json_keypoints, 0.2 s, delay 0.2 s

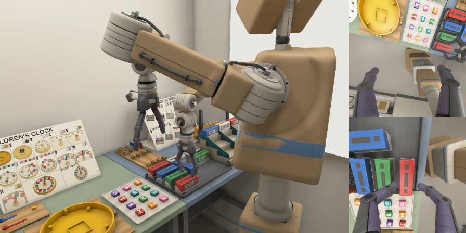R 366 -63 92, 0 0 -100, -96 28 0, 43, tips 0 -30 146, 0 30 146. L 368 182 339, 0 0 -100, 0 -100 0, 126, tips 0 75 146, 0 -74 147. Base. Camera -98 811 636, 49 -83 -29, -87 -50 -3
{"right": {"points": [366.3, -62.6, 212.1, 396.6, -71.7, 92.1, 336.2, -53.8, 92.0], "thumb": [0.0, -30.0, 145.6], "index": [0.0, 29.5, 146.5]}, "left": {"points": [367.8, 181.5, 458.5, 367.6, 108.5, 338.5, 367.6, 254.6, 338.5], "thumb": [0.0, 74.6, 146.0], "index": [0.0, -74.1, 146.5]}, "base": [0.0, 0.0, 0.000]}

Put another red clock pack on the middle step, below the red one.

{"right": {"points": [367.5, -64.7, 211.3, 397.4, -73.9, 91.3, 337.4, -56.1, 91.3], "thumb": [0.0, -30.1, 145.6], "index": [0.0, 29.4, 146.5]}, "left": {"points": [367.8, 181.8, 458.4, 367.6, 108.6, 338.5, 367.5, 254.7, 338.4]}, "base": [-0.2, 0.1, 0.000]}
